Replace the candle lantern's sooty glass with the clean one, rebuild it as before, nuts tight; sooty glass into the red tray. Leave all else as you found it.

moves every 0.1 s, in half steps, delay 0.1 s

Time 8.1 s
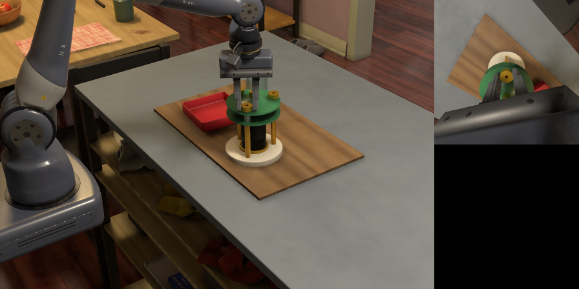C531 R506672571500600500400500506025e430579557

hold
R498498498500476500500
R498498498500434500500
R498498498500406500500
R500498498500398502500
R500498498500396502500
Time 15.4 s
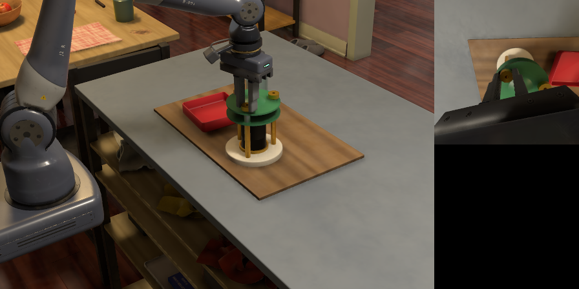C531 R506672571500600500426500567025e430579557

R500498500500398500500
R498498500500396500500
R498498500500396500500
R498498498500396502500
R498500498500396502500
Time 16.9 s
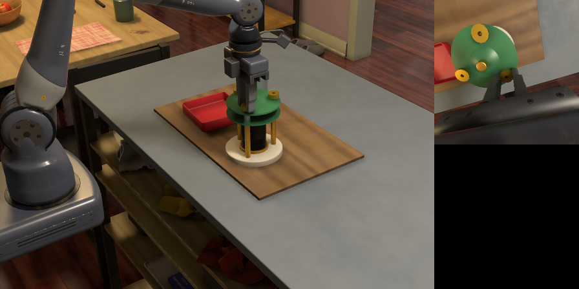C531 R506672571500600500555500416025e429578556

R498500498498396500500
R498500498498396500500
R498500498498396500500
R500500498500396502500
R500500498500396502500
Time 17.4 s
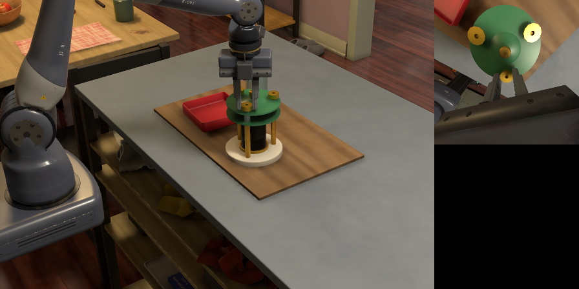C531 R506672571500600500600500499025e429578557

R500500498500396500500
R500500498500396500500
R500500498500396500500
R500500498500396500500
R500500498500396500500
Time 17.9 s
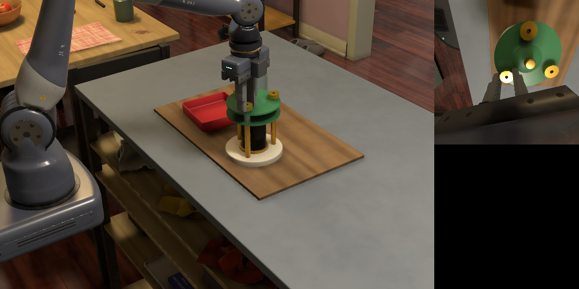C531 R506672571500600500565500576025e430578556

R500500498500404500500
R500500498500440500500
R500500498500478500500
hold
hold
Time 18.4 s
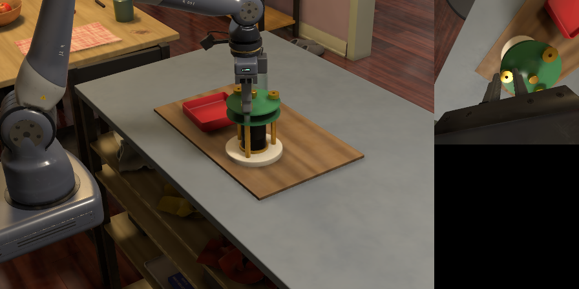C531 R506672571500600501505499600025e430578556

R500500498500500500510
R500500498500500500507
hold
hold
R498500500500524500500
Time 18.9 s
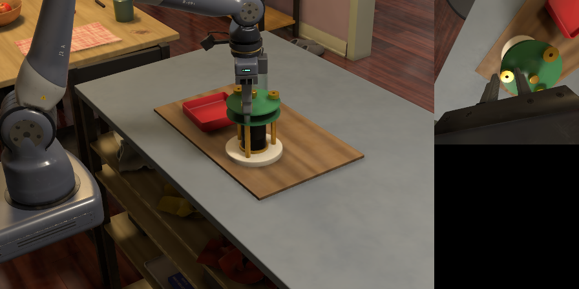C531 R506672571500600500505500600032e430579556

R498500500500568500500
R498498500500600498500
R498498500500612498500
R500498500500612500500
R500500498500612500500
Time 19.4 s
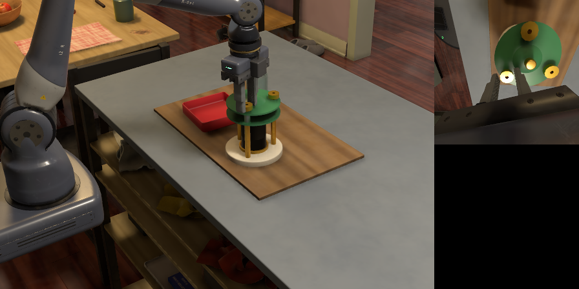C531 R505672571501600500564500576032e429578556

R500500498500614500500
R498498498500612500500
R498498500500610500500
R498500500500612498500
R500500500500612498500
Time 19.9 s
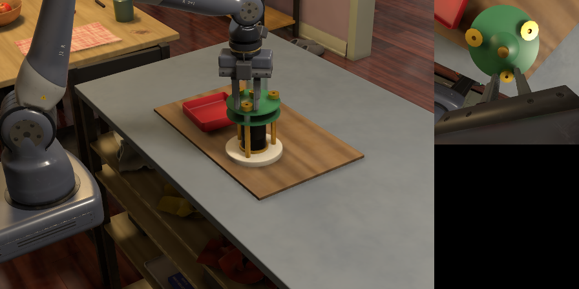C531 R506672571500600500596500473032e430579557

R500498498500612500500
R500498498500612500500
R498500498500612500500
R498500500500612498500
R498500500500612498500
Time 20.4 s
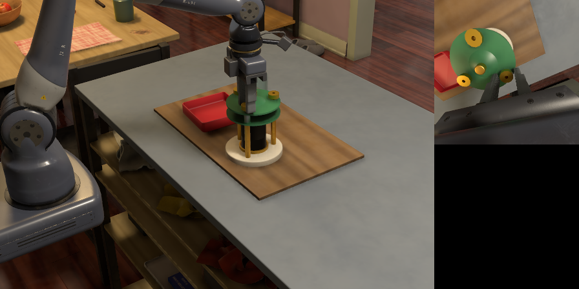C531 R506672571500600500534500406032e430579557

R498498500502610500500
R500498498502612500500
R500498498500612498500
R498500498500612498500
R498500500500612500500
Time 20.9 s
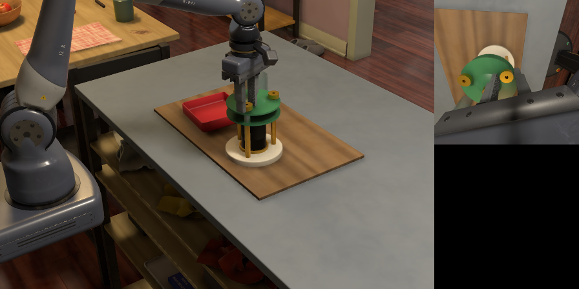C531 R506672571500600500428500430032e430579557

R500500500500612500500
R500498500500610498500
R498498498500610498500
R498498498502612500500
R500500498502612500500
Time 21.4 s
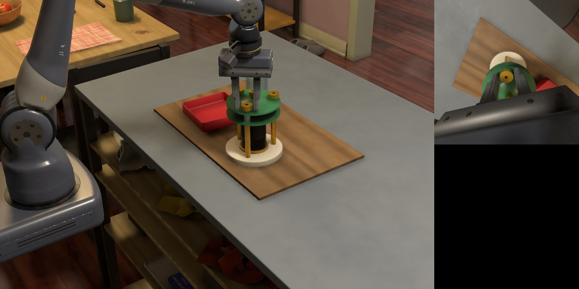C531 R505672571500600500404500527032e430578557

R500500500500588498500
R498500500500542500500
R498498500500510500500
hold
hold
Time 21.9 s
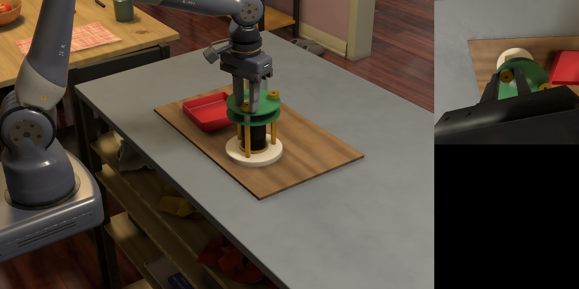C531 R506672571500600500429500571032e430579557

R500500498500500500468
hold
hold
hold
R498498498500474500500
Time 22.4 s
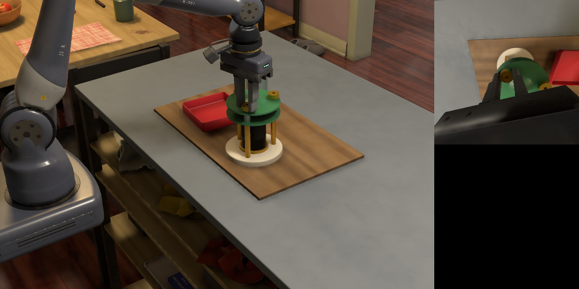C531 R506672571500600500429500571025e430579557

R498498498500430500500
R498498498500400500500
R498498498500390500500
R498498498500388500500
R498498498500388500500
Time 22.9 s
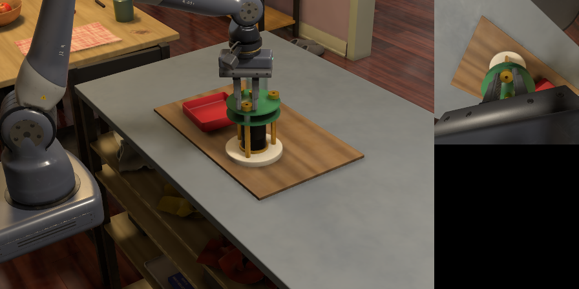C531 R506672571500600500400500503025e430578556

R498498498498390502500
R498498498498388502500
R498498498500388500500
R498498498500388500500
R498498498500388502500
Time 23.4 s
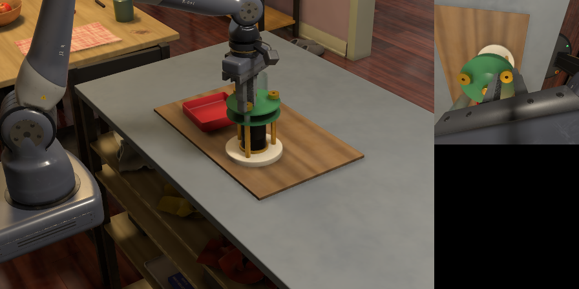C531 R506672571500600500448500415025e429578557

R498498498500390502500
R498498498498388500500
R498498498498386500500
R498498498498386500500
R500498498500388502500
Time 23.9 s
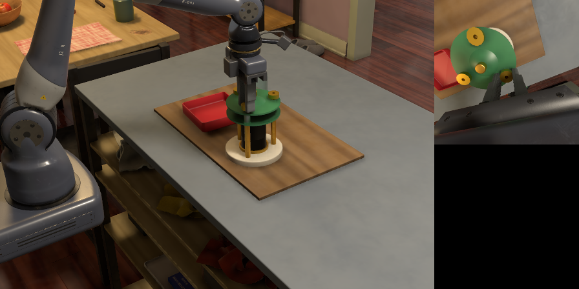C531 R506672571500600500547500412024e429578556

R500498500500388502500
R500498500500388500500
R500498500500388500500
R500498500500388500500
R498498500500388500500
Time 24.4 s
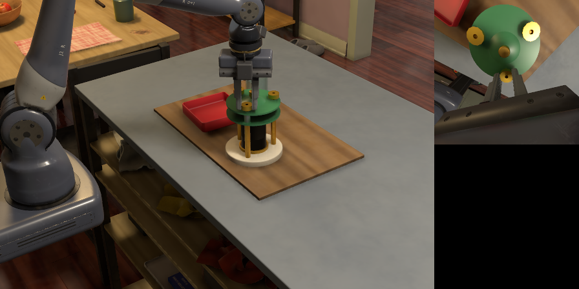C531 R506672571500600500600500497023e430578556

R498498500500388500500
R498498500500390500500
R498498500500390500500
R498498500500388500500
R498498500498386502500
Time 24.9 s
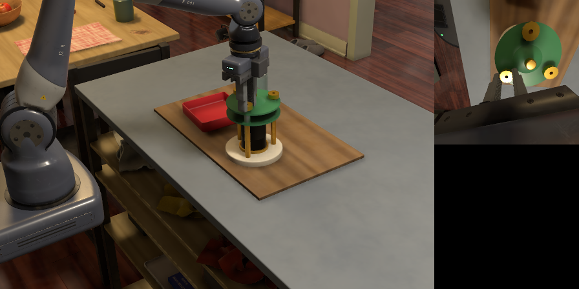C531 R506672571500600500553499585023e429578556

R498498500498412502500
R498498498500458500500
hold
hold
R498498498500500500510
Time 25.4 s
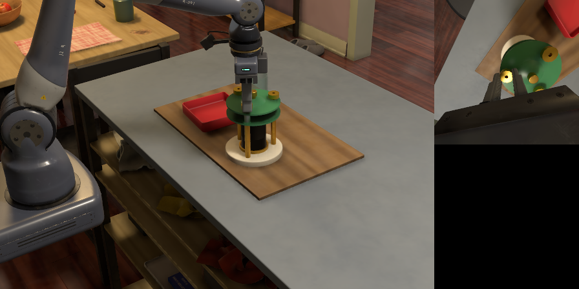C531 R506671571500600500505500600023e430578556

R498498498500500500509
hold
hold
R500500500500508500500
R498500500500546500500
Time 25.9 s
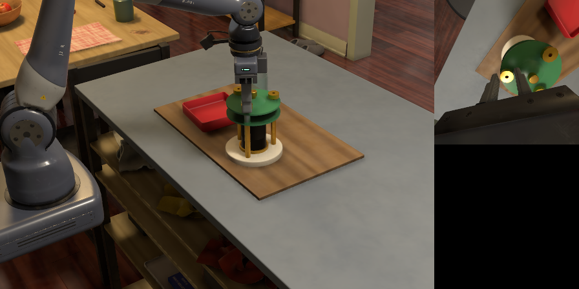C531 R506671571500600500506500600032e429578556

R498498500500588500500
R500498498500608500500
R500500498500610500500
R498500500500612498500
R498498500500612498500
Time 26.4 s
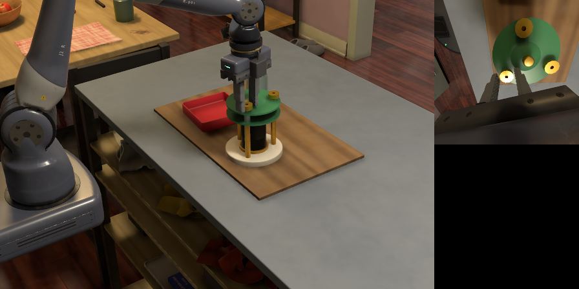C531 R506672571500600500579500561032e430579556

R500498498500612500500
R500500498500614500500
R498500500500612500500
R498498500500612498500
R500498498500612498500
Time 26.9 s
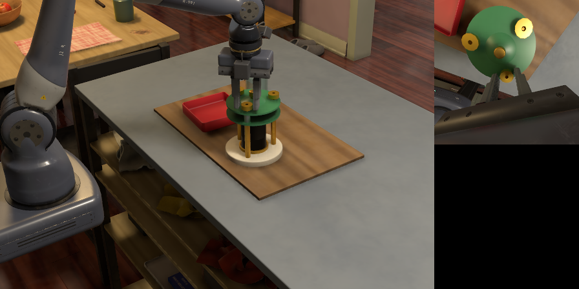C531 R505671571500600500593500462032e430578557

R500500498500612500500
R500500498502610500500
R498498500502612500500
R498498500500612500500
R498500500500614500500
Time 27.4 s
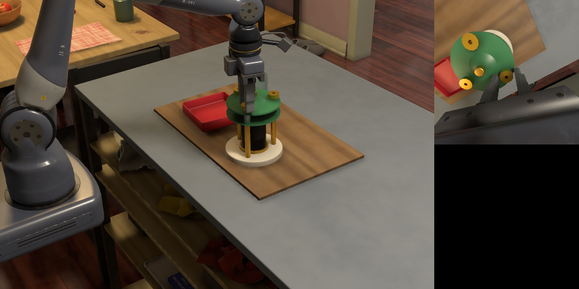C531 R506671571500600500513500401032e430578556

R498500498500612498500
R500498498500612498500
R500498500500610500500
R500500500500612500500
R498500498500612498500
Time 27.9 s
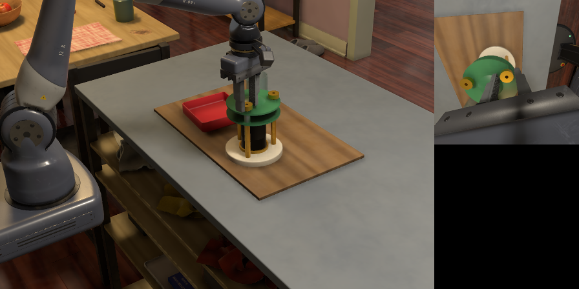C531 R506671571500600500421500439032e430579557

R498498498500612498500
R498498500500612500500
R500500500502612500500
R500500500500612498500
R498498498500604498500
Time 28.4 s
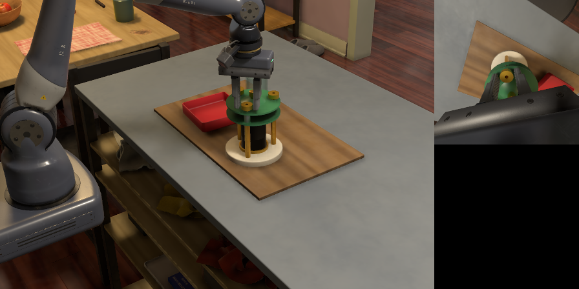C531 R506671571500600500404500528032e430579557

R498498498500566500500
R500498498500524500500
R500500500
hold
hold
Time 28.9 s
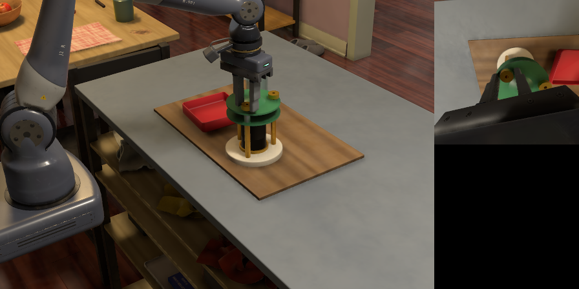C531 R506671571500600500430500571032e430578557

hold
R500498498500500500468
hold
hold
hold
R498500498500476500500
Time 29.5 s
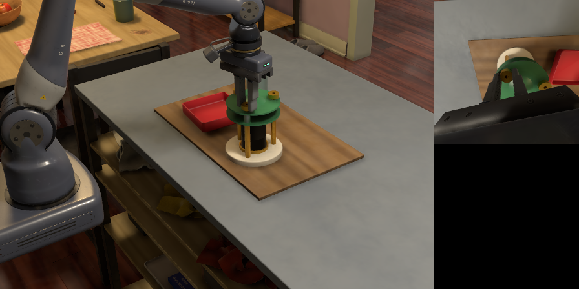C531 R506671571500600500430500571024e430578557

R498500498500436500500
R498500498500406500500
R498500498500398500500
R498500498500396502500
R498500498500396502500
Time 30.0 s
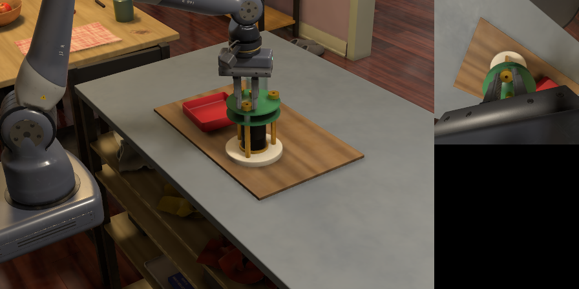C531 R506671571500600500400500509023e429578556

R498500498500396502500
R498500498500396502500
R498500498500396502500
R500500498498396502500
R500500498498396500500
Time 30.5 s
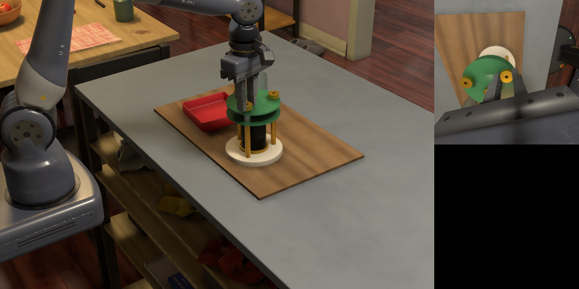C531 R506671571500600500437500423023e429578556

R500500498500396500500
R500500498500396500500
R500500498498396500500
R500500498498396500500
R500500498500396500500
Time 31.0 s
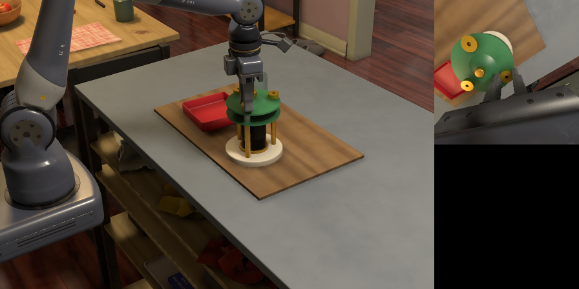C531 R506671571500600500528500404023e429578556

R500500498498396500500
R498500498498396500500
R498500498500396500500
R500500498500396500500
R500500498498396500500
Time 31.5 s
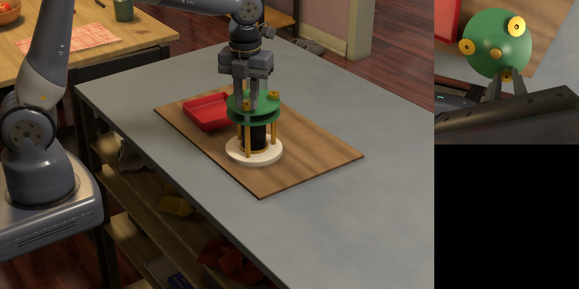C531 R506671571500600500592500460023e429578556

R500500498498396500500
R500500498498396500500
R498500498500396500500
R498502498500396502500
R498502498498396502500
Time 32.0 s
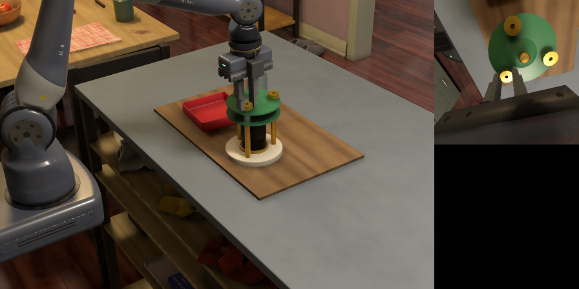C531 R506671571501600500579499562023e429578556

R498502498498396500500
R498502498500396500500
R498502498500420502500
R498502498498460500500
hold
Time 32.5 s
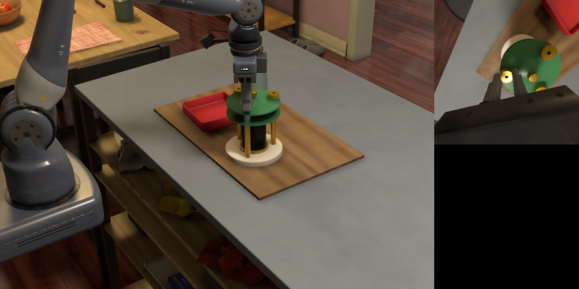C531 R506671571500600500510500600023e429578556

hold
R500500498500500500500
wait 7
R500500498500500500510
R500500498500500500509
hold
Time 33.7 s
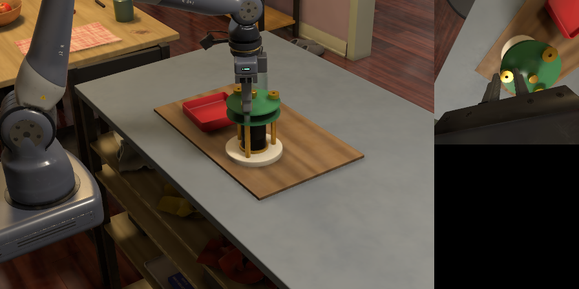C531 R506671571500600500504500600031e429578556

R498498500
hold
R498500500500530500500
R498500500500576500500
R498500498500604500500
R500500498500610500500
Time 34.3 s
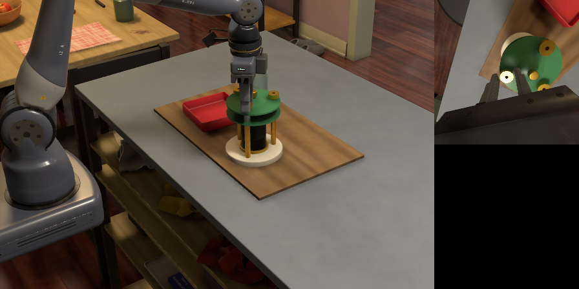C531 R506671571500600500530500595032e429578556

R500500498500612500500
R498500500500612500500
R498498500500612500500
R498498500500612498500
R500500498500612498500
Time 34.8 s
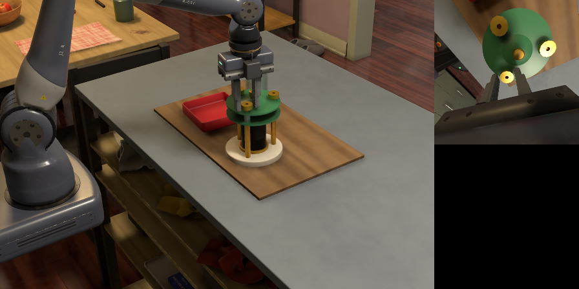C531 R505671571500600500595500532032e430578557

R500500498500612500500
R500498498500612500500
R498498500500612500500
R498500500500612498500
R500500500500610498500
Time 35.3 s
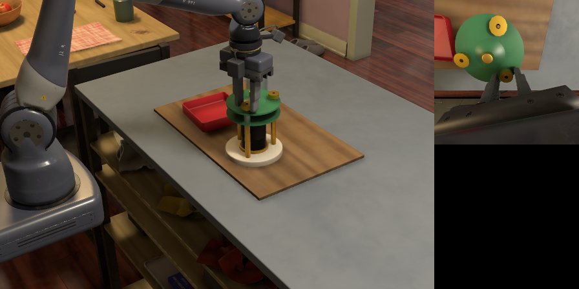C531 R506671571500600500575500434032e430578557

R498498498502610500500
R498498498502612500500
R500500498500612500500
R500500500500612498500
R498500500500612498500
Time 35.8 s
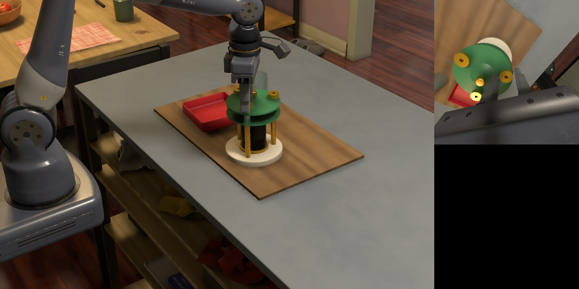C531 R505671571500600500480500402032e430579556

R498498500500612500500
R500498498500612500500
R500500498500612500500
R498500498500612498500
R498498500500610498500
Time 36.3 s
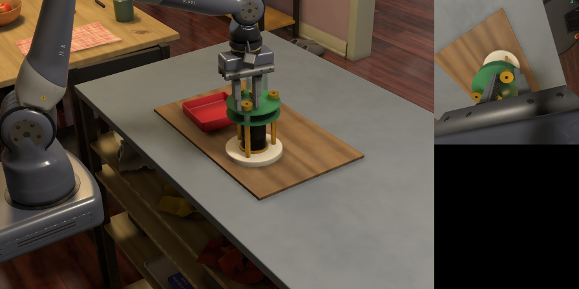C531 R506671571500600500405500468032e430579557

R498498500500612498500
R500498500500612500500
R500500498500582500500
R500500498500538500500
hold
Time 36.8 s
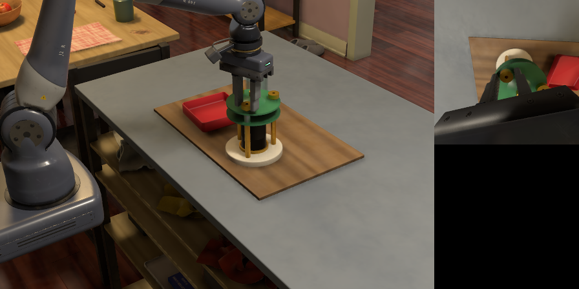C531 R506671571499600500423500564032e430579557

hold
R498498500500498498468
hold
R498500498500500500500
hold
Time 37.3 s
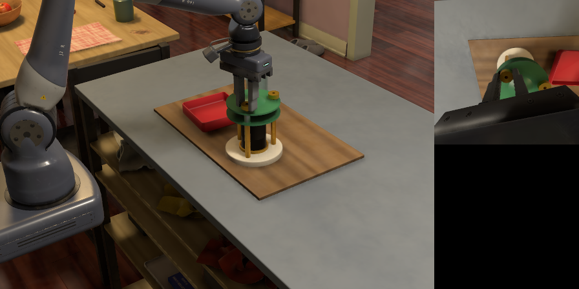C531 R506671571500600500429501571024e429578557

R498500498500490500500
R498500498500452500500
R498500498500414502500
R498500498500398502500
R498498498500394502500
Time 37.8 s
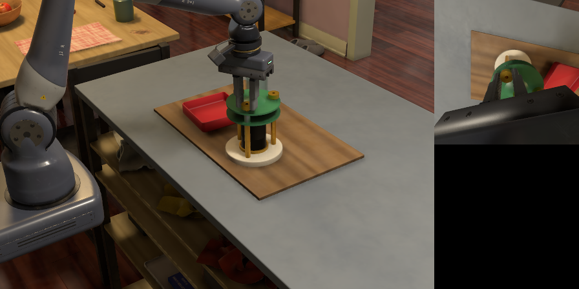C531 R506671571500600500410500543023e429578556

R498498498500394502500
R498498498500392502500
R498498498500394502500
R498498498498394502500
R498498498498394502500
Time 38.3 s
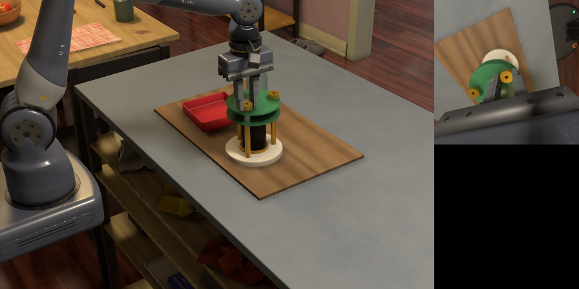C531 R506671571500600500415501448023e429578556

R498498498498392502500
R498498498498394502500
R498496498498396502500
R498496498500394500500
R498496498500394500500
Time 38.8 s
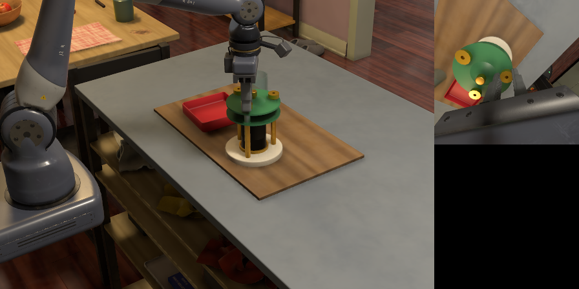C531 R506671571500600500497500400023e429578556

R498496498498394500500
R498496498498392500500
R498496498498394500500
R498496498498394500500
R498496498498394500500
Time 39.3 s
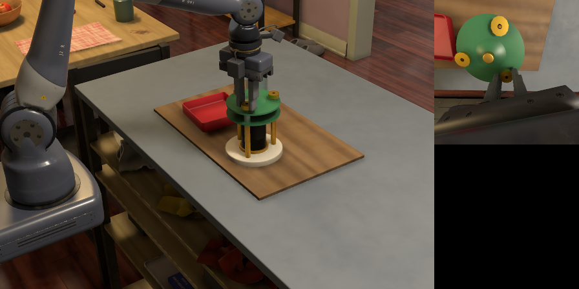C531 R506671571500600500576500435023e429578556

R498496498500394500500
R498494498500394500500
R498494498498404500500
R498494498498442500500
R498496498500480500500
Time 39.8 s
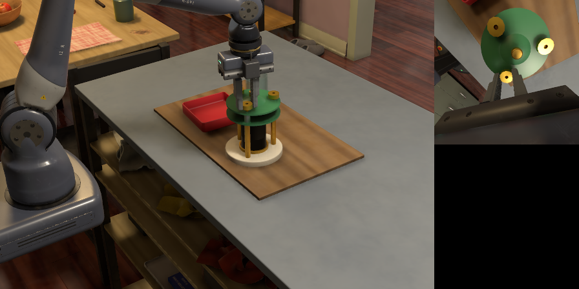C531 R506671571500600500594500535023e429578556

hold
hold
R500482500
R496466501500502500500
R482466503500516500500
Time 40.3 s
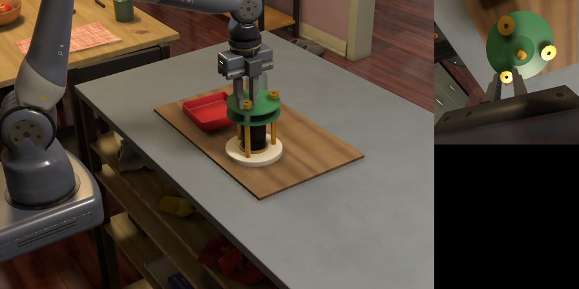C531 R506669571500600500590500543023e429578556

R465478507500530500500
R457488511500536500500
R455496513500536500500
R455504511500536500500
R455508511500536500500
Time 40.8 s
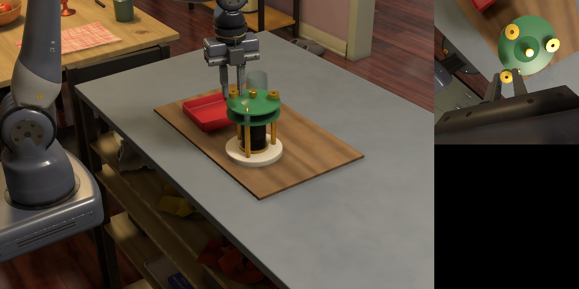C531 R497664573501600500598499519023e420575556

R457514511500536500500
R459518510500536500500
R461524510500536502500
R463526508502536500500
R467532507502536500500
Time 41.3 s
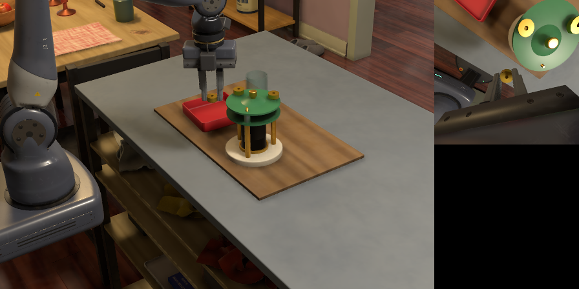C531 R486669576500600499599500485023e413573555

R471534508500536500500
R475536508500536500500
R477538506500534500500
R479540505500536500500
R483542505500536500500
